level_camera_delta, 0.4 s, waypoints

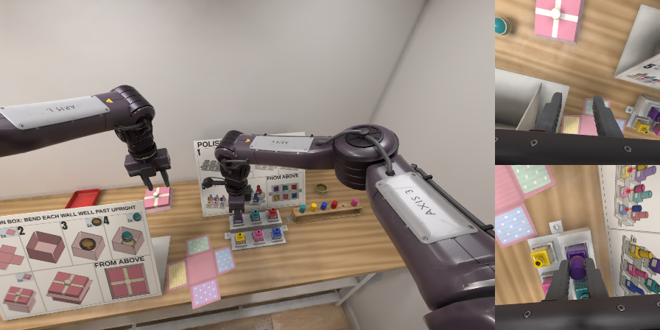R -34 597 410, 0 100 0, -4 0 100, 20. L -282 484 434, 0 100 0, 95 0 31, 40. Base. Camera 697, 0 68 74, 100 0 0

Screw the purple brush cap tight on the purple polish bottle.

R500501500500605500480 L500500500500500500500 B500500500
